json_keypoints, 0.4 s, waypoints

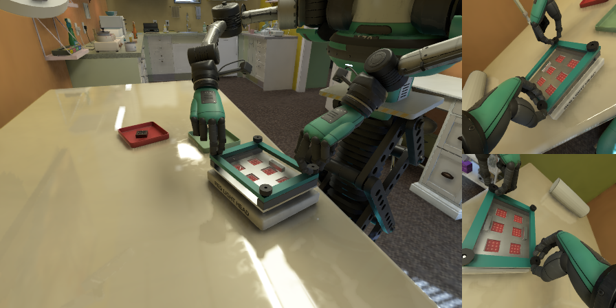R 490 -101 101, 1 1 -100, 45 89 1, 17, tips 14 29 125, 24 60 125, 6 61 125, -11 43 56, -22 42 51. L 363 91 99, -1 0 -100, -94 35 1, 16, tips 16 -31 124, 24 -63 125, 6 -61 124, -10 -43 56, -22 -42 51. Base. Camera 780 372 380, -51 -72 -47, -82 58 1
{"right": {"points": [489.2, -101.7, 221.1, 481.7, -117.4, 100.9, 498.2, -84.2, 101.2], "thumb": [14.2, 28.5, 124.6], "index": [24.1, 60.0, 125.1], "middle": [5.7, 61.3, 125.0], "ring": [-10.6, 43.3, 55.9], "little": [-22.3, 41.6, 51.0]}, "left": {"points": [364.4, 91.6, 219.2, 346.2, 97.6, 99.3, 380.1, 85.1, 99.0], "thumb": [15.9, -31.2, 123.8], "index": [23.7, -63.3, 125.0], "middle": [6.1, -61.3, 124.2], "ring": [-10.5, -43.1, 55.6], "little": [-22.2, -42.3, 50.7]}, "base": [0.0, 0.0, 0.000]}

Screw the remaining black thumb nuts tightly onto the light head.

{"right": {"points": [488.1, -101.6, 222.3, 483.6, -111.4, 102.2, 494.1, -90.2, 102.4], "thumb": [14.3, 29.0, 124.6], "middle": [5.7, 61.4, 125.0], "ring": [-10.7, 43.5, 55.6], "little": [-21.6, 41.7, 51.4]}, "left": {"points": [364.7, 90.9, 222.5, 352.7, 94.1, 102.6, 374.5, 86.6, 102.4], "thumb": [15.9, -33.1, 123.3], "index": [23.6, -62.3, 124.5], "middle": [6.1, -61.4, 123.7], "ring": [-10.2, -42.5, 55.7], "little": [-21.8, -42.3, 50.6]}, "base": [-0.2, 0.0, 0.000]}
